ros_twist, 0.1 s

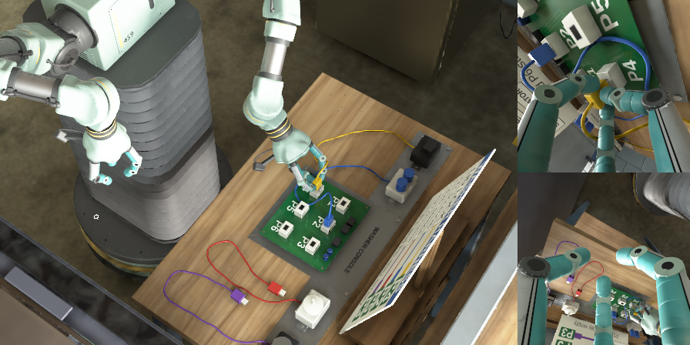R 362 -374 283, 0 0 -100, 0 100 0, 34, tips 0 -25 147, 21 12 147, -21 12 147. L 645 -37 56, 63 -2 -78, -78 -1 -63, 8, tips 0 4 140, 16 -4 146, -15 -4 146. Base. Camera 1160 -918 1701, -33 42 -84, 81 58 -2

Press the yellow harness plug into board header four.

right_twist: {linear: {x: 0.000, y: 0.000, z: 0.000}, angular: {x: 0.00, y: 0.00, z: 0.00}}
right_gripper: {position: 0.034}
right_thumb: {thumb_x: 0.000, thumb_y: 0.000, thumb_z: 0.000}
right_index: {index_x: 0.000, index_y: 0.000, index_z: 0.000}
right_middle: {middle_x: 0.000, middle_y: 0.000, middle_z: 0.000}
left_twist: {linear: {x: 0.002, y: 0.000, z: -0.023}, angular: {x: 0.00, y: 0.00, z: 0.00}}
left_gripper: {position: 0.012}
left_thumb: {thumb_x: 0.000, thumb_y: 0.000, thumb_z: 0.000}
left_index: {index_x: 0.000, index_y: 0.000, index_z: 0.000}
left_middle: {middle_x: 0.000, middle_y: 0.000, middle_z: 0.000}
cmd_vel: {linear: {x: 0.000, y: 0.000}, angular: {z: 0.00}}
